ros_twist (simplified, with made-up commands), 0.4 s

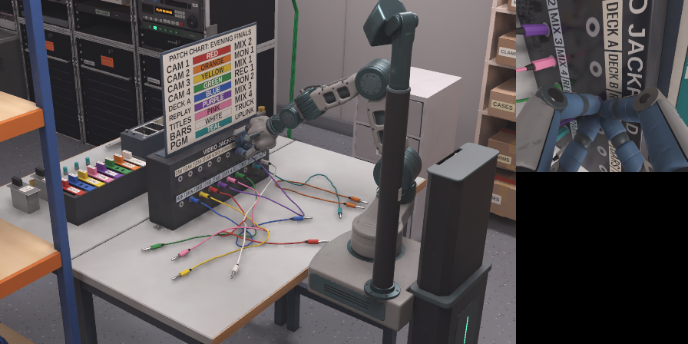R 631 -101 1032, 79 -1 -61, 41 -73 55, 7, tips 0 -16 155, 10 0 153, 0 10 153, -14 0 155. Base. Camera -863 1606 2016, 58 -69 -43, -77 -64 0

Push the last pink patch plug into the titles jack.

twist: {linear: {x: -0.143, y: 0.013, z: 0.069}, angular: {x: -0.01, y: 0.02, z: 0.08}}
gripper: {position: 0.023}
thumb: {thumb_x: 0.000, thumb_y: -0.011, thumb_z: 0.006}
index: {index_x: 0.021, index_y: 0.000, index_z: 0.008}
middle: {middle_x: 0.000, middle_y: 0.020, middle_z: 0.008}
ring: {ring_x: -0.020, ring_y: 0.000, ring_z: 0.009}
cmd_vel: {linear: {x: 0.000, y: 0.000}, angular: {z: 0.000}}
